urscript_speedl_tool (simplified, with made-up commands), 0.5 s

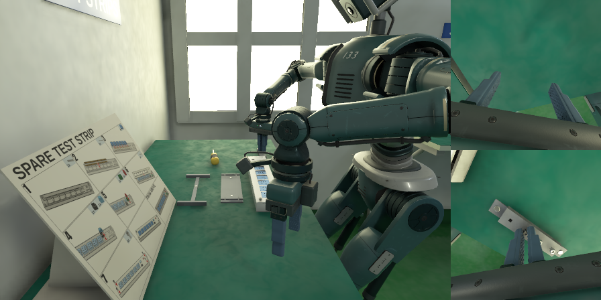R 156 371 1209, 0 100 0, -78 0 63, 8. L 114 316 477, 0 100 0, 50 0 86, 80. Base. Camera 402, 0 30 96, 100 0 0

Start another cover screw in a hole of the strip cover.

right: speedl(in_tool([0.041, -0.032, -0.087, 0.00, 0.00, -0.38]), a=5)
right: rq_move(255)
left: speedl(in_tool([0.000, 0.000, 0.000, 0.00, 0.00, 0.00]), a=5)
left: rq_move(70)
set_base([0.000, 0.000, 0.000])
